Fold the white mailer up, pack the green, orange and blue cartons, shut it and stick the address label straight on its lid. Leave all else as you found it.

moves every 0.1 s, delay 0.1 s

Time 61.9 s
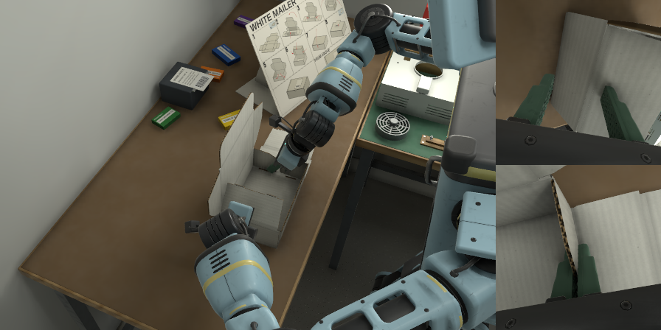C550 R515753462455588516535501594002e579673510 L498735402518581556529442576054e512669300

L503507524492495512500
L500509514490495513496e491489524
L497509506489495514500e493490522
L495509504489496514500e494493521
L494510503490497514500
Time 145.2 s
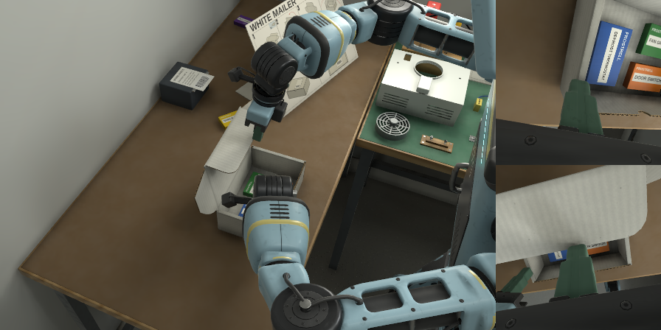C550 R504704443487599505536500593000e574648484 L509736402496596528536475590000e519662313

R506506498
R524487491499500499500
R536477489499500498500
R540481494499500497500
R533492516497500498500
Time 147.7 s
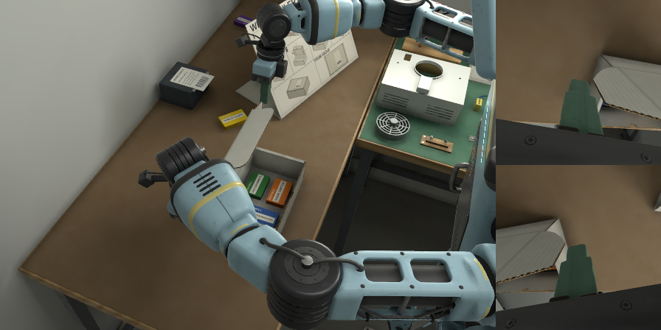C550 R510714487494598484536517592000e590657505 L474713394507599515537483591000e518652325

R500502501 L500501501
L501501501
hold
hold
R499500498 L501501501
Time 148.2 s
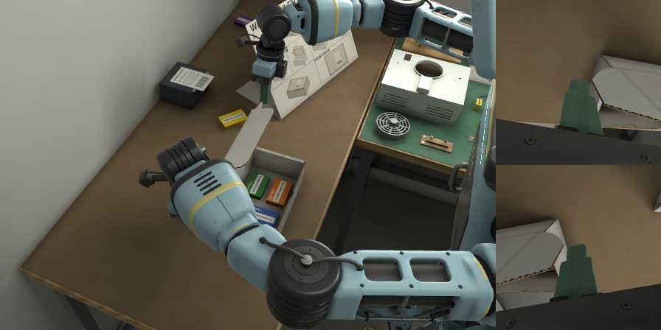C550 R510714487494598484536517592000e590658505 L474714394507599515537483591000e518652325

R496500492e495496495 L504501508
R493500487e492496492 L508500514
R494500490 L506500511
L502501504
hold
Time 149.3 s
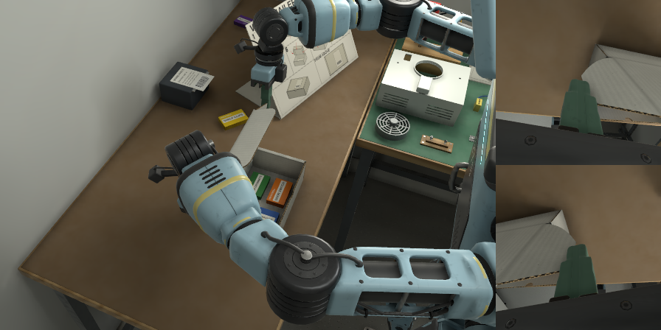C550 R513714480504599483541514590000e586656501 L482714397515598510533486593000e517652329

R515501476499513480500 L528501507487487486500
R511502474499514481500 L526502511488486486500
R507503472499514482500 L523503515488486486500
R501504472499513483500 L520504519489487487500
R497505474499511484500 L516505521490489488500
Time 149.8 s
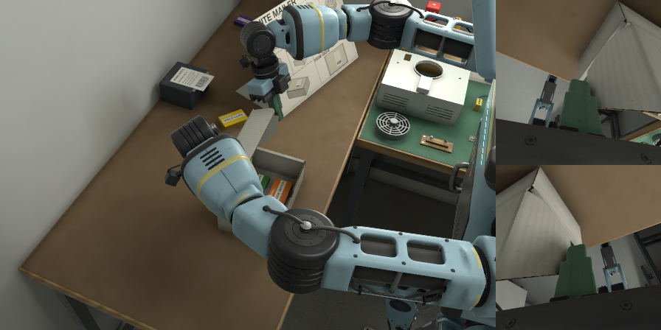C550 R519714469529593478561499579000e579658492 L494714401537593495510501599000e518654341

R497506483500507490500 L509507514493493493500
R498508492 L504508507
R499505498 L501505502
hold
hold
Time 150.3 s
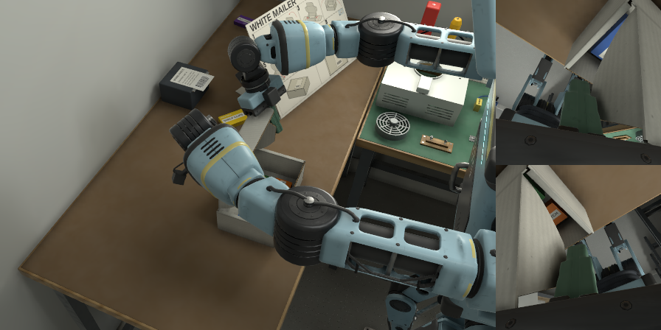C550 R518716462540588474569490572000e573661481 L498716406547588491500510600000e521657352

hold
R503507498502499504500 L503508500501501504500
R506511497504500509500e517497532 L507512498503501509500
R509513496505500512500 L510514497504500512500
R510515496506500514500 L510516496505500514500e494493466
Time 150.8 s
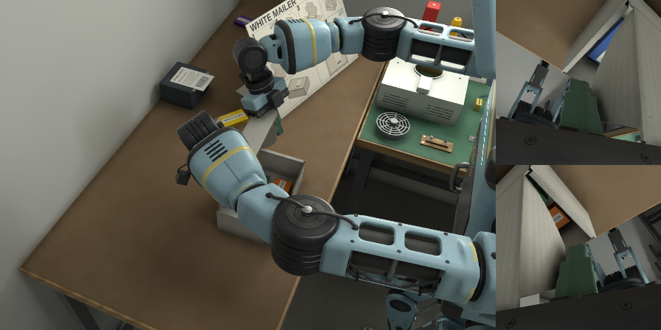C550 R519718461533592477569494572000e576660488 L499717406540592494500507600000e519656346

R510517496507500516500 L510517496506500516500
R510518497507500517500 L509518496506500517500
R510519497507500517500 L509519496507500517500
R508519498507501517500 L507519497507500517500
R506520499507501517500 L506519497506500517500
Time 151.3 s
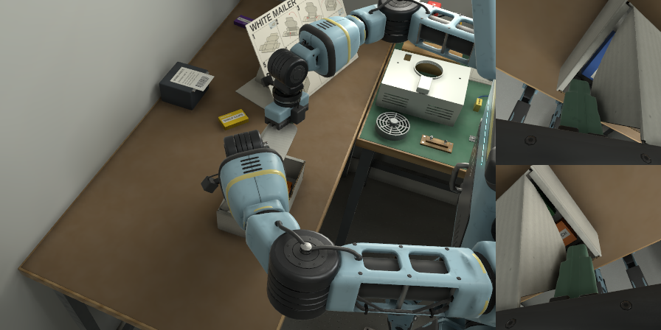C550 R524725459502599489569507572000e588659504 L505725404509599506499494600000e517653328

R505520499507500517500 L504520497507500517500
R505514501506499515500 L504519497507500514500
R508486506503493506500e513488512 L505516495504499506500
R509458510501486498500e513473512 L505513493501499499500
R508450509502479495500e509471507 L502514493498503496500
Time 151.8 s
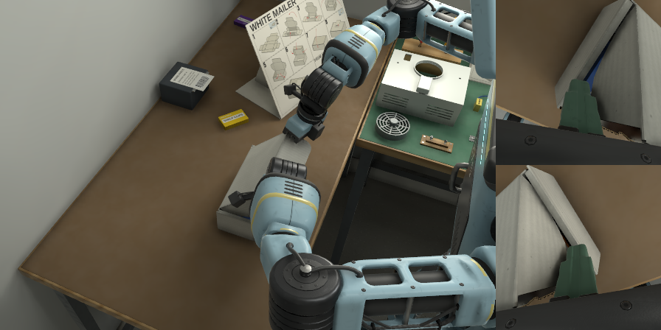C550 R528729459476597499563516576000e596659511 L508733403483597518502482598000e518654320

R505459504504473494500e503478502 L499515495497506496500
R501468499505468495500e496482496 L498511498498504497500
R497476495505465495540e491486492
R494483490505464495540e487490489 L498509498498500498500
R492489486505464496540e483494486
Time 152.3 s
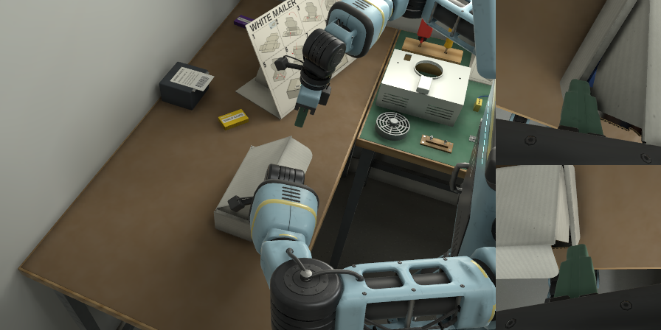C550 R530707460486599496511505599006e595647510 L509736401487598518508483598000e518655319

R490493481504464497540e481496483
R489496478503464497540
R488499476503464496540
R488501477504464496529
R488501478503463497500
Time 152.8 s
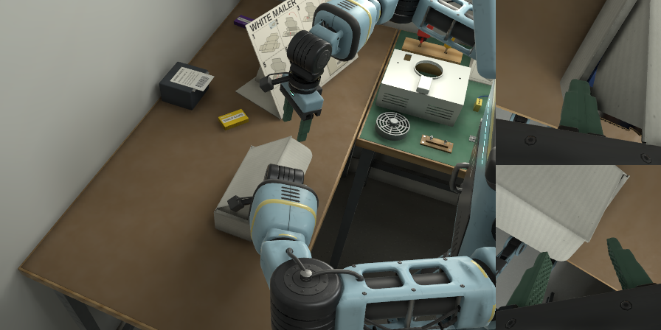C550 R526705450495600497453500588071e587646501 L509736401487598518508483598000e518655319

R489506479502464496500e482502477
R491523480499465494500e482511477
R492533481497468493500
R495525489497481496500
R498508496499494499500
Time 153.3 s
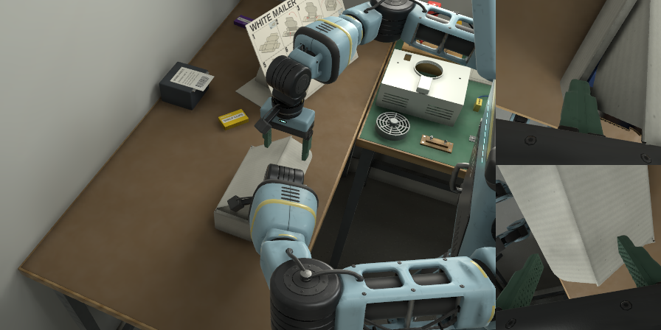C550 R521713439506600497409507542086e576651489 L509736401487598518508483598000e518655319

R499500501
R499500501500500500500
hold
R498503500501500502479
R495511499505501510500
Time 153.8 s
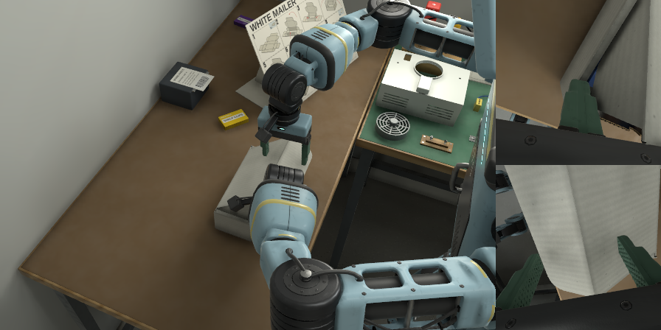C550 R521715438507600497407508536086e576652488 L509736401487598518508483598000e518655319

R493518499508501518473
R494515499508501520500
R495510500507500518500
R496508501506500517500
R497508501506500516489e503497504
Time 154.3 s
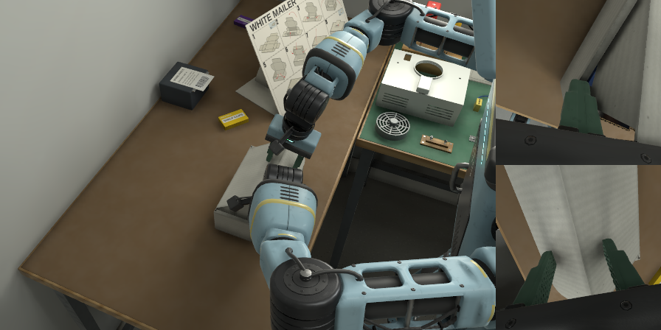C550 R519721438477597510410475536054e578652491 L509736401488598517508484598000e518655319

R497507501507500517500
R496507501507500518497
R495508502507501518500
R496509502508501517500 L498507498
R499513501508500517500 L498502498
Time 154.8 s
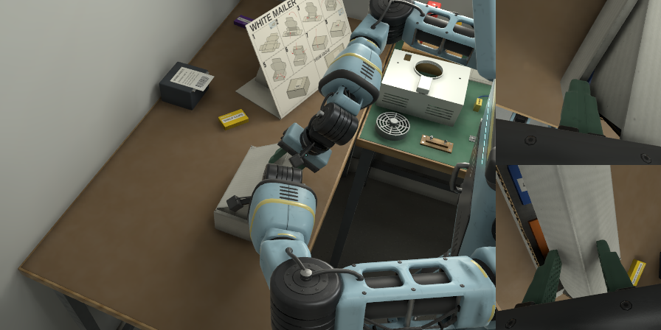C550 R518724438447582521424443531042e578654491 L509736401488598517508484598000e518655320

R502517500507500517500 L497496496
R504518499504500511500 L495489491
R505516498501500502500 L494481489
R505511498496500489500e501498500 L496474491e502483489
R506507498491500477500 L499473496
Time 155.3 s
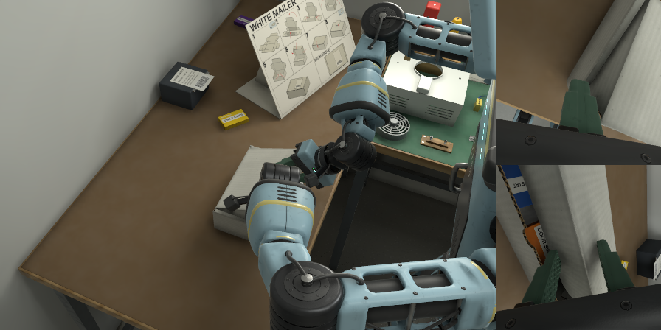C550 R520731437434571526434429526042e577659489 L507730398488598516507485599000e519651315

R507501498489500472500 L500482500
R508503497488500471506
R508506497488500471500
R506510496488500472500
R504515497490500476500
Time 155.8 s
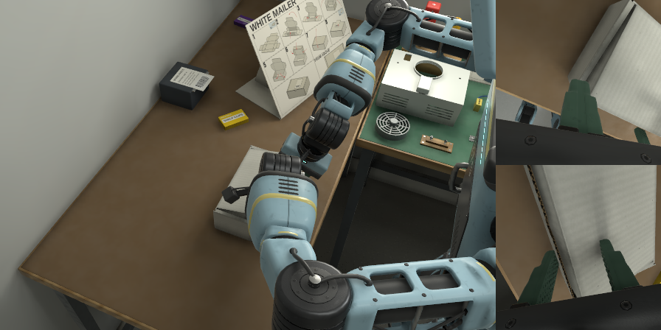C550 R523732436472595511412470536049e578657491 L507723397488598516507485599000e519648314

R502516498492500482500
R501511499496499490500
R500505500499499497497
R500502500500500500500
hold
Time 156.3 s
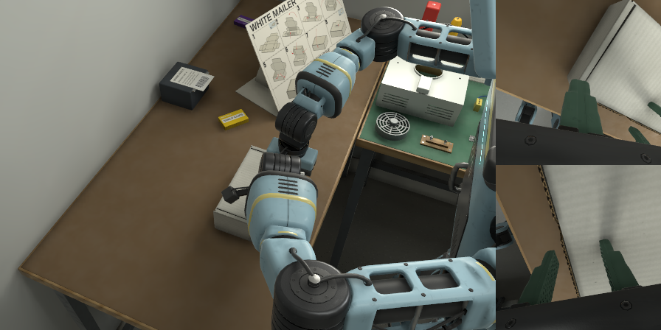C550 R524737435499600500407499537045e577662488 L507723397488598516507485599000e519648314

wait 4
L500500500
hold
hold
hold
R501503500
R501504500
hold
hold
R501490500e499491501 L499496500
R499477504501500500492 L500493500
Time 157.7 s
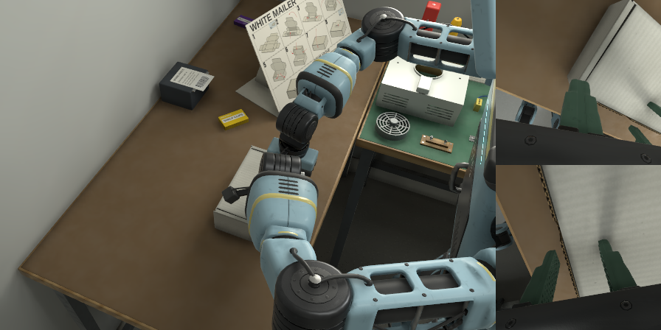C550 R524736435499600500407499537045e576661488 L507723397488598516507485599000e519648314

R490474527505502505500 L500494500
R483482550510504510500
R480487563512504512500
R478488564513504512500e515485519
R478489563513504512500e513487515
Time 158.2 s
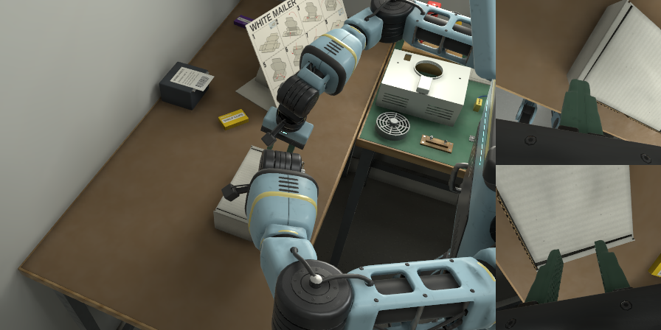C550 R517727456485598515411480540038e581654495 L507722397488598516507485599000e519647314

R479495560514505513500e512494513
R483518549514505514500e506509507
R487539534513504513500e499521499
R493532517508503508500
R497511504503501504500
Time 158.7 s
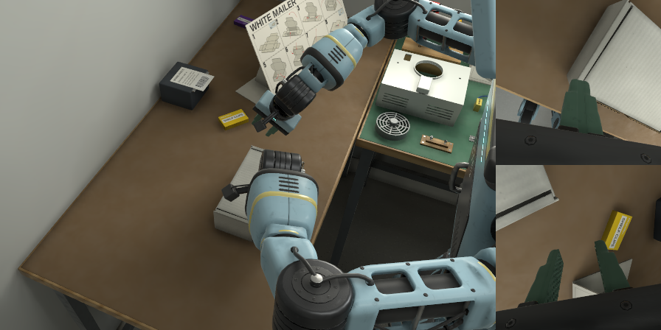C550 R508734482466586539422452539038e585655500 L507722397488598516507485599000e519647314

R500501499501500501500
hold
B501500500
B509503499
B524508497
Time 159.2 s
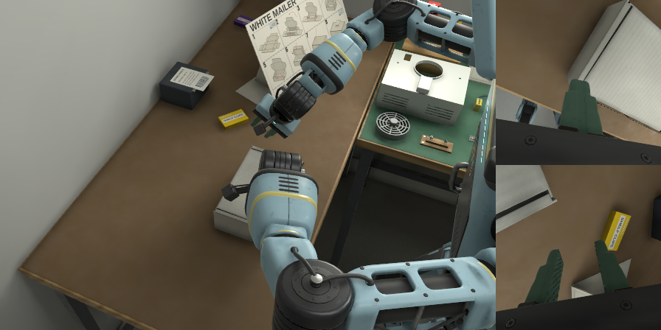C550 R507735482465584540423449538038e583657500 L506721398488598516508485599000e518647314

B538512494
L494503500 B545514493
B543514494
B533511495
B517505497
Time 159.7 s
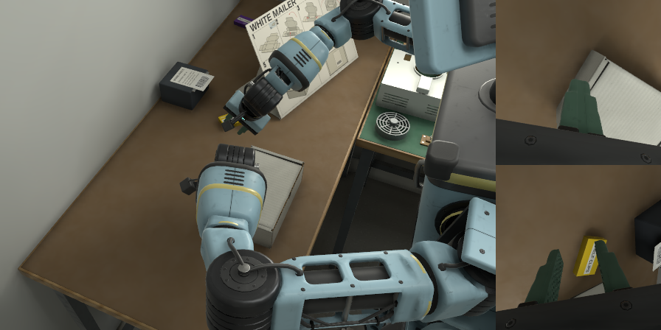C550 R486736487466585541423450540038e564657502 L483722402489598516509485598000e495647318

hold
hold
hold
hold
hold
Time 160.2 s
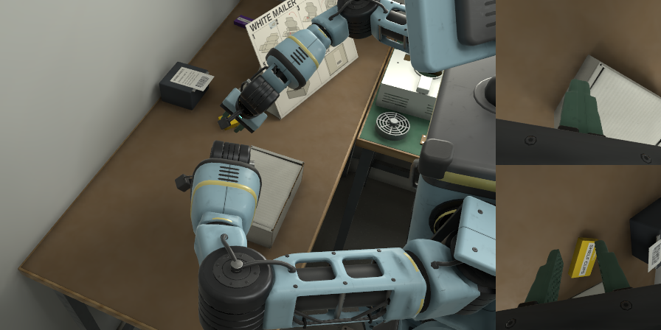C550 R487735487466585541424450540038e564657503 L484721402488598516510485598000e494647319

hold
hold
R493492526507502507500
R485484552515505514500
R482480563518506517500
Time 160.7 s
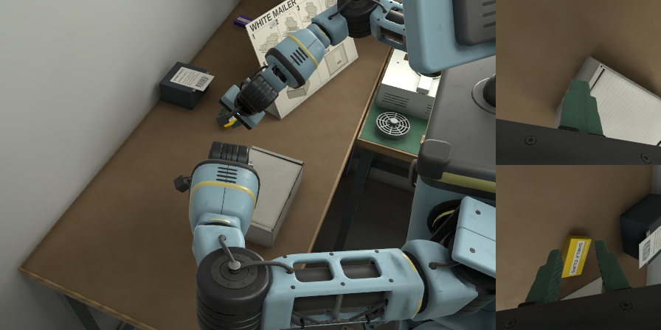C550 R483732497459576550430439537038e565656504 L483721402489598516510485598000e494647319

R483479562518506517500e505500506
R484479561518506517500e503502503
R485479557517505516500
R490486536511503511500
R497496513
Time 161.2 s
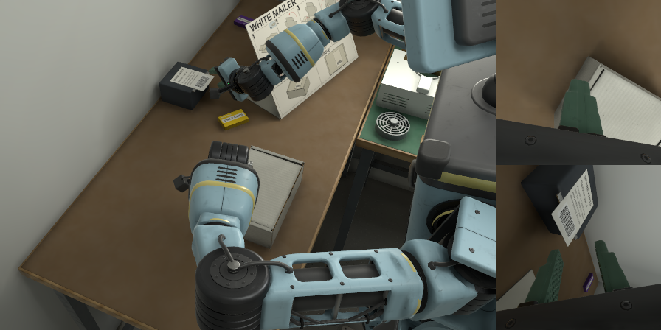C550 R476722525448547572452415521038e567657506 L483721402488598516510485598000e494647319

hold
R500500500501500500500
hold
R499503500
R497516505
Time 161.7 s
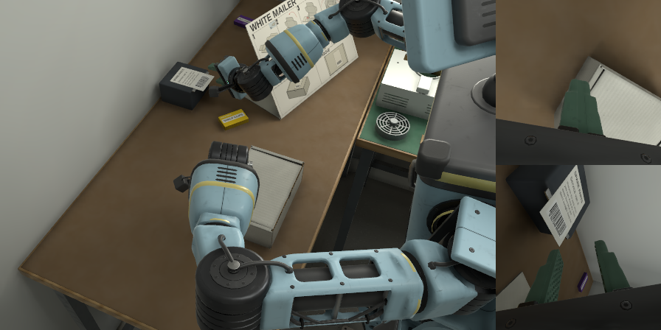C550 R475722526448544573454413519038e567658506 L483722402489598516510485598000e494647319

R493530510500501500500
R486533517
R480525519
R483514515
R490506508
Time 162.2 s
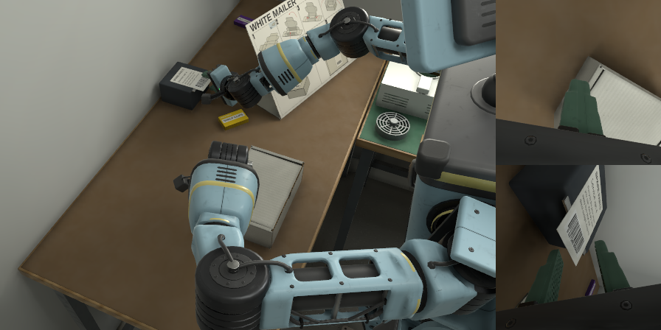C550 R469735534449544574454414520038e563669500 L483722402489598516510485598000e494647319

R496501503
hold
R499497500
R498493501499500500462
hold
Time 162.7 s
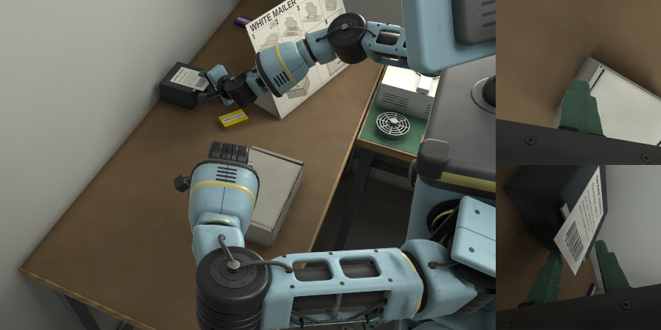C550 R467734535449544573454414520035e561671497 L483722402489598516510485598000e494647319

R500498500
hold
hold
hold
hold
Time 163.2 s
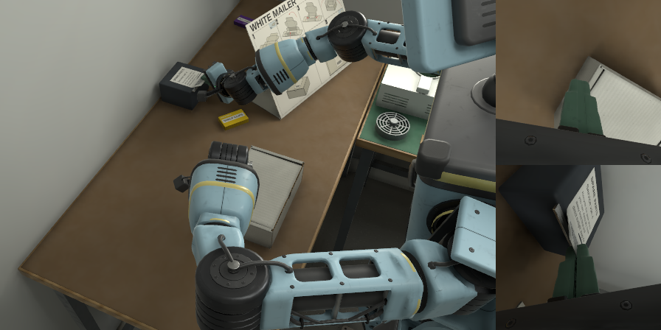C550 R467734535448544573454414520000e561670498 L483722402489598516510485598000e494647319

hold
hold
hold
R501500500
hold
R500499500500500500500
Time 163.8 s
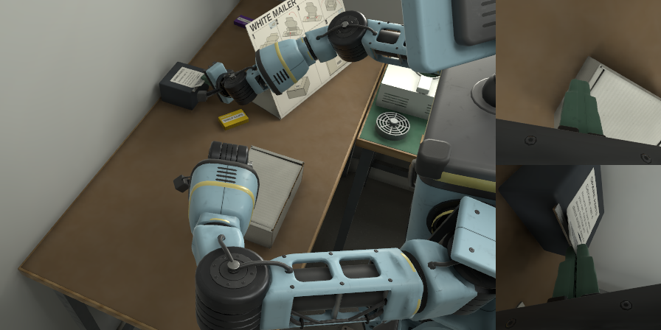C550 R467734535448544573454414520000e562670498 L483722402489598516510485598000e494647319

Re498497499
hold
R501499499
R506495497
R511488495
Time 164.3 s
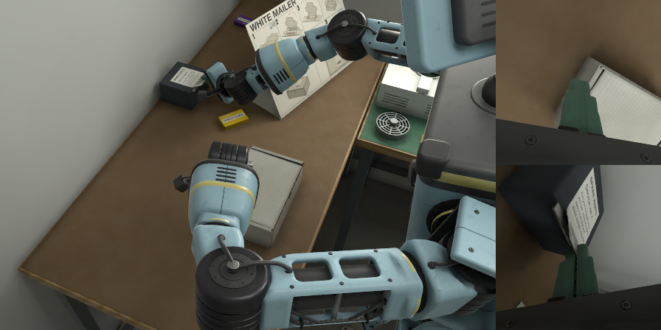C550 R467733535448544573454413520000e562668499 L483722402489598516510485598000e494647319

R517473493
R518464493
R512473495e511477513
hold
R500500500
